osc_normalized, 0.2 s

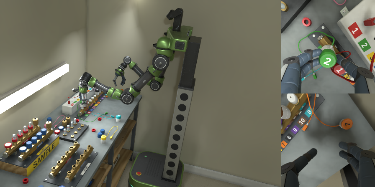R 502 -197 143, 0 0 -100, -64 -77 0, 49, tips 0 -34 145, 12 32 147, -12 33 147. L 664 234 119, -3 2 -100, 71 -70 -4, 28, tips 0 23 145, 12 -22 145, -12 -21 145. Base. Camera -162 2007 1119, 18 -89 -41, -96 -24 10

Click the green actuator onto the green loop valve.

[0.000, 0.000, 0.000, 0.000, 0.000, 0.000, 0.21, 0.000, 0.000, 0.000, 0.000, 0.000, 0.000, 0.000, 0.000, 0.000, 0.000, 0.000, -0.071, 0.000, 0.000, 0.000, 0.80, 0.000, 0.000, 0.000, 0.000, 0.000, 0.000, 0.000, 0.000, 0.000, 0.000, 0.000, 0.000]
